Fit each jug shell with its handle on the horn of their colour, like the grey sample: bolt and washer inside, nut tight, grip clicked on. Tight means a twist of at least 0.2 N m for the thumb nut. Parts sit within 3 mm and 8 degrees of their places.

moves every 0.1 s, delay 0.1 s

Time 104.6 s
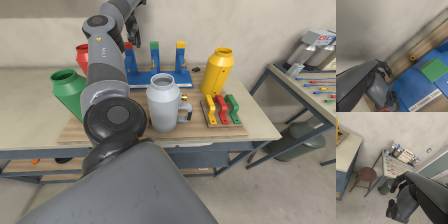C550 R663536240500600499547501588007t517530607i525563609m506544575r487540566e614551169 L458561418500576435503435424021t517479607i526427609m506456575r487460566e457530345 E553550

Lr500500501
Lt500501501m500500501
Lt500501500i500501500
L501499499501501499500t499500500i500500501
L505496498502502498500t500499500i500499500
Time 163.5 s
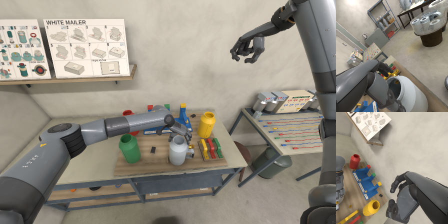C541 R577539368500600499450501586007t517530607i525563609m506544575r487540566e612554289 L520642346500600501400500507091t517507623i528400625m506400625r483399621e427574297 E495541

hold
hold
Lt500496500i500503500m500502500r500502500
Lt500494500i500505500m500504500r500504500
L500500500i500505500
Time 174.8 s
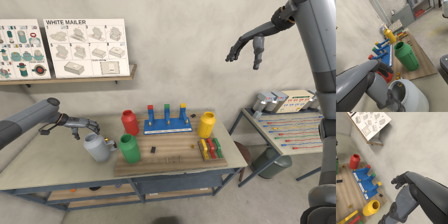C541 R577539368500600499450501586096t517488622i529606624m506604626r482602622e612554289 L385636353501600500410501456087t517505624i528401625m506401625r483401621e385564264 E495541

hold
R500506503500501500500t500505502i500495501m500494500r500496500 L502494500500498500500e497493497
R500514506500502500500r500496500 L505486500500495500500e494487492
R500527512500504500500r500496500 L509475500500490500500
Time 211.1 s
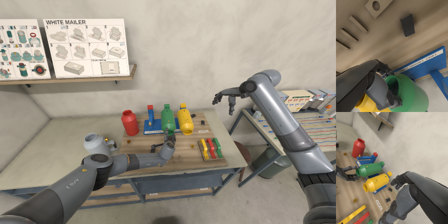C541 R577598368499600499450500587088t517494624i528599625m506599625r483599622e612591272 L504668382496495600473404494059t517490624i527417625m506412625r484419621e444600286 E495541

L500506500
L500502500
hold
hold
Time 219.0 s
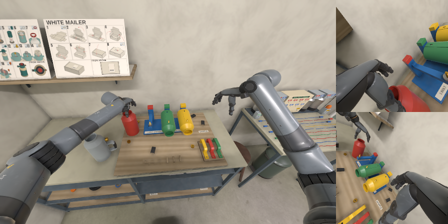C541 R577598368499600499450500587088t517494624i528599625m506599625r483599622e612591272 L434632406499599513485512402092t517507623i529399625m506399625r483399622e412580287 E495541

L486499508492485498500
L488500507493487499500
L491500505495490500500
L494501502497494500500
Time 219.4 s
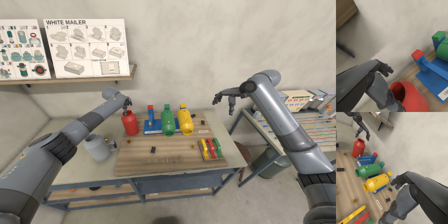C541 R577598368499600499450500587088t517494624i528599625m506599625r483599622e612591272 L429632408500600502505502400092t517507623i529399625m506399625r483399622e419577293 E495541

L498500501498497500500
hold
hold
hold
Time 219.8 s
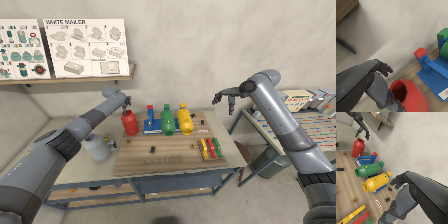C541 R577598368499600499450500587088t517494624i528599625m506599625r483599622e612591272 L429632408500600500507500400092t517507623i529399625m506399625r483399622e421577294 E495541

L500503500
L500507499
L500513499501501501500
L500517499
L500519499
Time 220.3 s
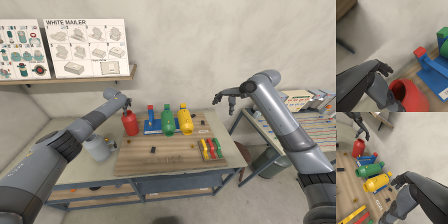C541 R577598368499600499450500587088t517494624i528599625m506599625r483599622e612591272 L429636408499600501507501400092t517507623i529399625m506399625r483399622e422579294 E495541

L500517499
L500512500
L500506500
hold
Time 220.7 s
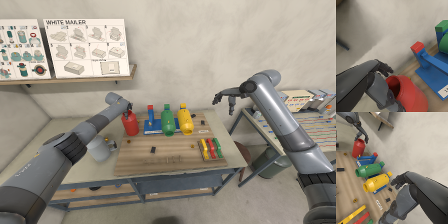C541 R577598368499600499450500587088t517494624i528599625m506599625r483599622e612591272 L428642408499600501507501400092t517507623i529399625m506399625r483399622e425580294 E495541

hold
L500500500t500496500i500503500m500502500r500501499
Lt500493500i500505500m500505500r500504499
L500500500i500505500
Lt500494500i500504500m500505500r501505500
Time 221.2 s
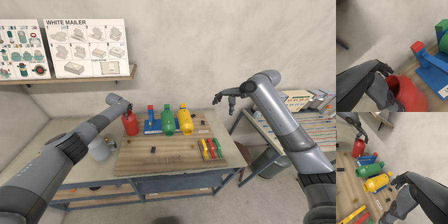C541 R577598368499600499450500587088t517494624i528599625m506599625r483599622e612591272 L429642408499600501507501400083t517502623i528404625m506402625r483402621e425580294 E495541

Lt500494500i500505500m500505500r501506500
Lt500493500m500505500r501506500
Lt500493500i500504500m500505500r501506500
Lt500494500i500505500m500505500r501506500
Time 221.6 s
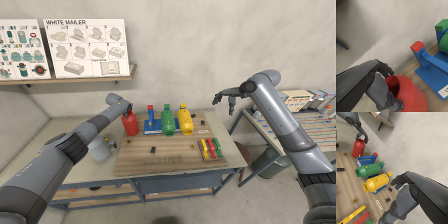C541 R577598368499600499450500587088t517494624i528599625m506599625r483599622e612591272 L429642408499600501507501400070t517495623i528409625m506408625r483409621e425580294 E495541

Lt499500500m500505500r501506500
Lt500501500i500505500m500501500r501506500
Li500505500r500505500
Li500505500m500499500r500505500
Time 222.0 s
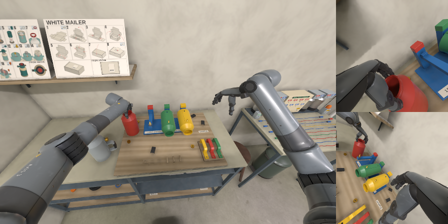C541 R577598368499600499450500587088t517494624i528599625m506599625r483599622e612591272 L429642408499600501507501400065t517495623i527414625m506411625r484416621e425580294 E495541

Lt500489500i500504500m500503500r500502500
Lt502466496i499516499m500510499
Lt504447485i498528495m500516497
Lt506443480i497533492m500519496
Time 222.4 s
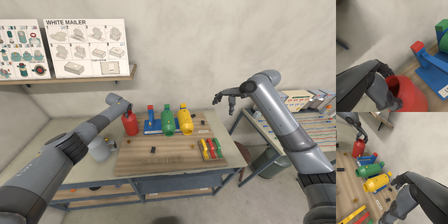C541 R577598368499600499450500587088t517494624i528599625m506599625r483599622e612591272 L429642408499600501507501400061t517491624i527416625m506412625r484418621e425580294 E495541

Lt506444479i497535492m500521496r501509499
Li497535491m500523495
Lt508445479m500523496
hold
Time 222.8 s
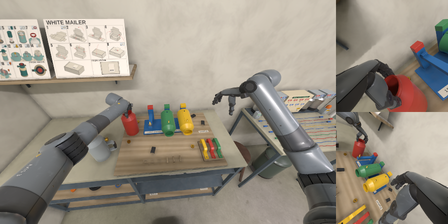C541 R577598368499600499450500587088t517494624i528599625m506599625r483599622e612591272 L429642408499600501507501400059t515490624i527416625m506411625r484419621e425580294 E495541

hold
L500496499
L500491499e491496499
L503481499501502500500
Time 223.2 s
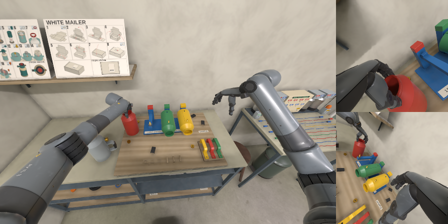C541 R577598368499600499450500587088t517494624i528599625m506599625r483599622e612591272 L429642408499600501507501400059t516490624i527417625m506412625r484420621e423580294 E495541

L506471496503503500500
L511462491505505501500
L516456488506507501500
L520453486506509501500
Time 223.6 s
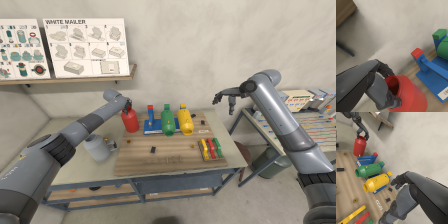C541 R577598368499600499450500587088t517494624i528599625m506599625r483599622e612591272 L432629406498600507501507400059t516490624i527417625m506412625r484420621e412578288 E495541

L522453484507510501500e475490487
L525455483508511502500e477490487
L527456482509511502500e481491488
L528461480509512503500
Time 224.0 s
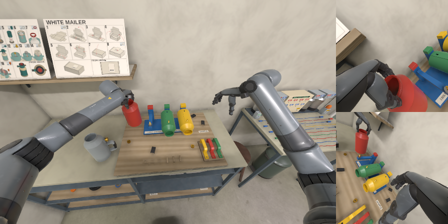C541 R577598368499600499450500587088t517494624i528599625m506599625r483599622e612591272 L442609399498598518486518403059t516490624i527417625m506412625r484420621e402574283 E495541

L529466478510513503500t508444478i497534492m500521496r500508499
L530474477511514504500
L530479478511514505500
L529487478511514506500
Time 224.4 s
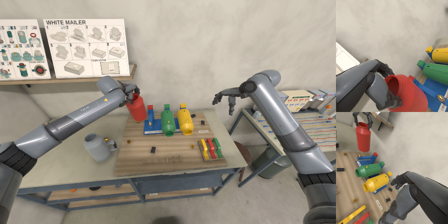C541 R577598368499600499450500587088t517494624i528599625m506599625r483599622e612591272 L455596391497594534466531411059t518490624i527416625m506412625r484420621e397574278 E495541

L528492478511514506500
L526499477510513506500
L525501478511513507500
L523504478511513508500
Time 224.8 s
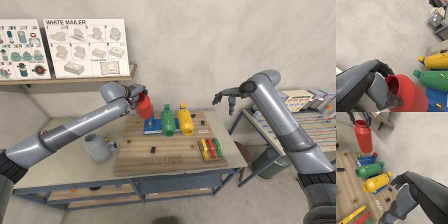C541 R577598368499600499450500587088t517494624i528599625m506599625r483599622e612591272 L466593382497587549446540426059t518490624i527416625m506412625r484420621e394577273 E495541

L522507478511512508500
L520510479511512509500
L519512479511512509500
L516513479511511510500
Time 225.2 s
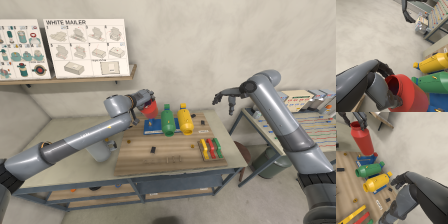C541 R577598368499600499450500587088t517494624i528599625m506599625r483599622e612591272 L476597373496577563429542444059t518490624i527416625m506412625r484420621e393582269 E495541

L515513479511511510500
L513514480511510511500e498510490
L511515480512510511500e498510489
L510516481512509512500
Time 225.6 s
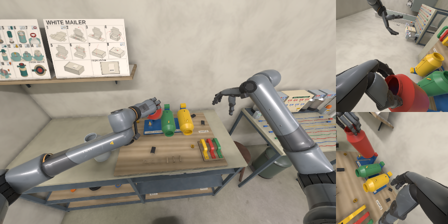C541 R577598368499600499450500587088t517494624i528599625m506599625r483599622e612591272 L482602365495565576415537463059t518490624i527416625m506412625r484420621e392586264 E495541

L508516481511509512500
L506516481511508512500
L503515482511508512500t505444478r500508499
L502515482511507513500
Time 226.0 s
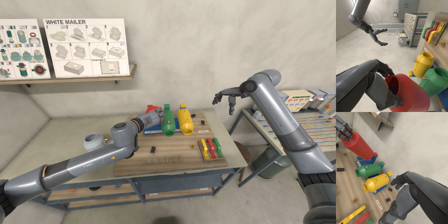C541 R577598368499600499450500587088t517494624i528599625m506599625r483599622e612591272 L485609357495551586405525480059t518490624i527416625m506412625r484420621e392590259 E495541

L500516482512507514500
L499516483512506514500
L498516483511505514500
L496516483511505514500
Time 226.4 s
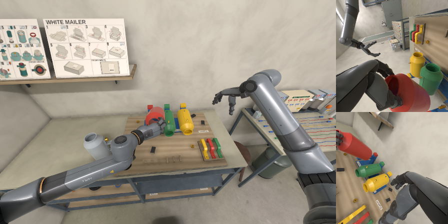C541 R577598368499600499450500587088t517494624i528599625m506599625r483599622e612591272 L485615350495535594401507492059t518490624i527416625m506412625r485421621e391593252 E495541

L495516484512505514500
L493517484512504514500
L492518484511503514500t504444478
L491521485511502515500
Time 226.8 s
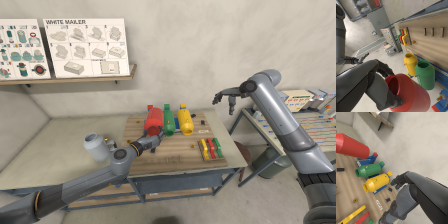C541 R577598368499600499450500587088t517494624i528599625m506599625r483599622e612591272 L483623343496518598401487498059t518490624i527416625m506412625r484421621e390597244 E495541

L491525485512501515500e503511478
L491530485512501515500e507514475
L490535486511501514500e509515475
L490542487510500513500e508512484
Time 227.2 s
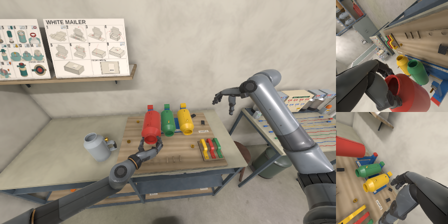C541 R577598368499600499450500587088t517494624i528599625m506599625r483599622e612591272 L478634337495501600406466496059t517490624i527417625m506412625r484420621e393602234 E495541

L492546489509500511500
L494545491507500508500
L496540494505500506500
L497530497503500504500
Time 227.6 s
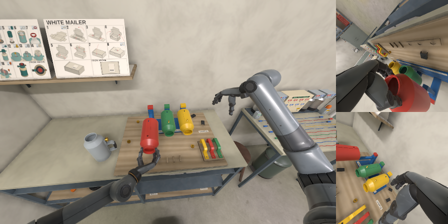C541 R577598368499600499450500587088t517494624i528599625m506599625r483599622e612591272 L475653333495490599412453491059t517490624i527416625m506412625r484420621e396605235 E495541

L499518498502500502500
R500499499 L499508499
L500502499501500501500
hold
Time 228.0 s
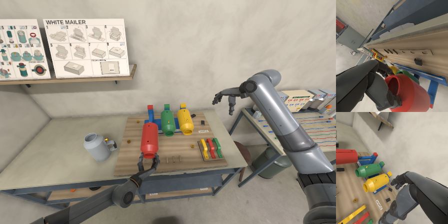C541 R577598368499600499450500587088t517494624i528599625m506599625r483599622e612591272 L474661332496487599413451490059t517490624i527416625m506412625r484420621e397606236 E495541

hold
hold
hold
L500499502
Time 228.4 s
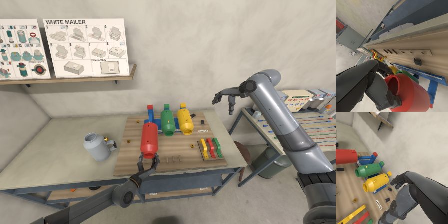C541 R577598368499600499450500587088t517494624i528599625m506599625r483599622e612591272 L474660332496487599414450490059t517490624i527416625m506412625r484420621e397607236 E495541

L499499506500500501500
L498500514499499502500
L498501521498499503500
L497502529498499503500
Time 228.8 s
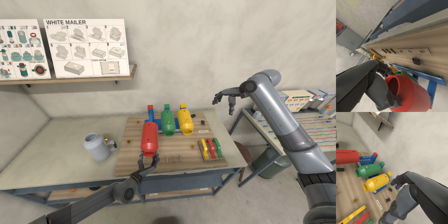C541 R577598368499600499450500587088t517494624i528599625m506599625r483599622e612591272 L474661338495490599415448490059t517490624i527416625m506412625r484420621e398607238 E495541

L497502534
L496503537
L496504538
L496503538500500500500
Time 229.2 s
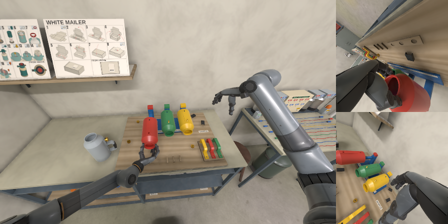C541 R577598368499600499450500587088t517494624i528599625m506599625r483599622e612591272 L472662353495491599416447490059t517490624i527416625m506412625r484420621e402607250 E495541

L496501537
L497500535
L497500534
L497500531
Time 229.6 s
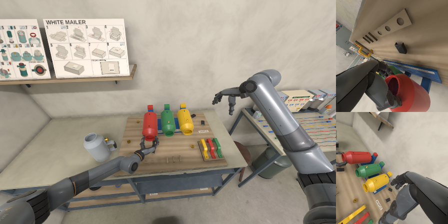C541 R577598368499600499450500587088t517494624i528599625m506599625r483599622e612591272 L471663369495491599416447491059t517490624i527417625m506412625r484420621e406603264 E495541

L497500528
L498500520
L499499512
L500499504
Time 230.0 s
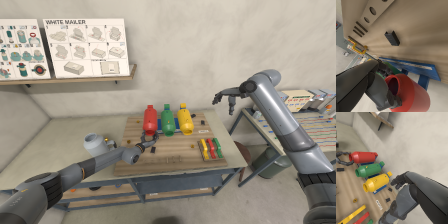C541 R577598368499600499450500587088t517494624i528599625m506599625r483599622e612591272 L470663378495491599416447491059t517490624i527416625m506412625r484420621e410600272 E495541

hold
hold
hold
L500500500
L500502500501500501500
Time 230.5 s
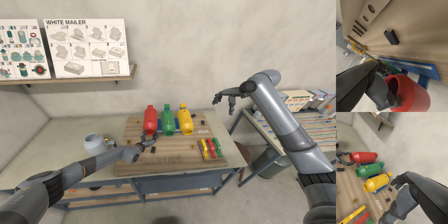C541 R577598368499600499450500587088t517494624i528599625m506599625r483599622e612591272 L470663379495491599416447491059t517490624i527417625m506412625r484420621e410600272 E495541

L500504499
L499506499
L499508499
L500509500
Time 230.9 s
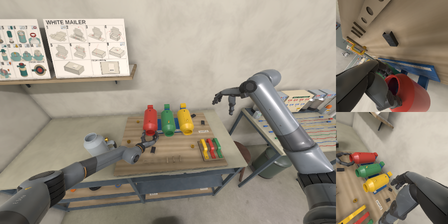C541 R577598368499600499450500587088t517494624i528599625m506599625r483599622e612591272 L469665379495491599416446490059t517490624i527417625m506412625r484420621e412600273 E495541

L501511499
L500511500
L500509500
L500506499
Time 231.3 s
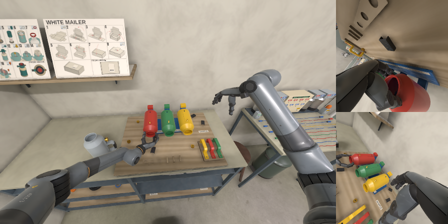C541 R577598368499600499450500587088t517494624i528599625m506599625r483599622e612591272 L470670379495491599416446491059t517490624i527417625m506412625r484420621e415601274 E495541

hold
hold
hold
L500500500500500501500t502469494i499518498m500511499r500504499
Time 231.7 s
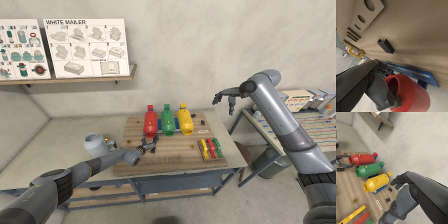C541 R577598368499600499450500587088t517494624i528599625m506599625r483599622e612591272 L470671378495491599416446491059t517490624i527417625m506412625r484420621e416602274 E495541

Lt501500500i500501500m500501500r500501500
L500499500500500500500t500501500i500499500m500499500r500499500
Lt500501500i500498500m500498500r500498500
Li500498500m500498500r500497500
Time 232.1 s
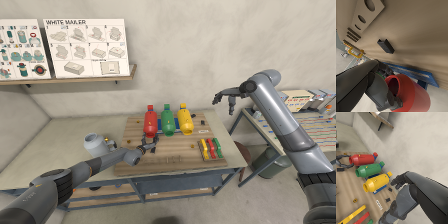C541 R577598368499600499450500587088t517494624i528599625m506599625r483599622e612591272 L470671379495491599417445491064t517494623i527415625m506411625r484419621e415601274 E495541

L500500499t500501500i500498500m500497500r500497500
Lt500507499i501492500m500492500r499492500
Lt500512499i501486500m500487500r499488500
L500500500t500512500m500486500r499486500
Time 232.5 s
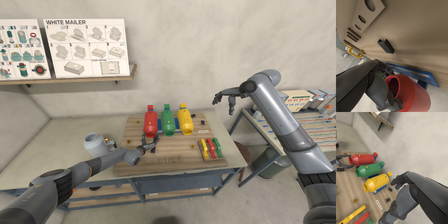C541 R577598368499600499450500587088t517494624i528599625m506599625r483599622e612591272 L470671378495491599417445491079t517500623i528406625m506402625r484411621e416602274 E495541

Lt500507501m500492500
Lt500502500i500499500m500499499
Lt500499500i500502500m500503499
Lm500504500
Lt500499500i500502500m500504500
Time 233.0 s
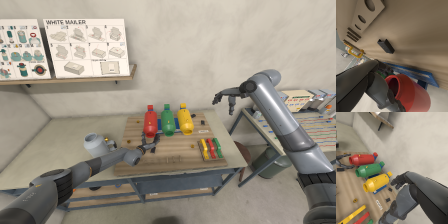C541 R577598368499600499450500587088t517494624i528599625m506599625r483599622e612591272 L470671378495491599417445491090t517506623i528401625m506397624r483401621e416602274 E495541

L500500498m500504500
L500500494
L500501488
L500501483
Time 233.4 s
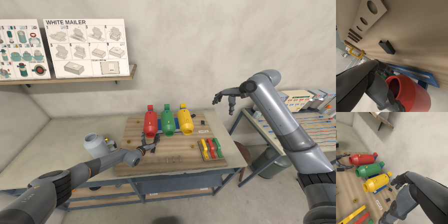C541 R577598368499600499450500587088t517494624i528599625m506599625r483599622e612591272 L470672376495491599417445491087t517505623i528402625m506401624r483401621e414602272 E495541

L500501482
L500501486
L500501491501500500500
hold
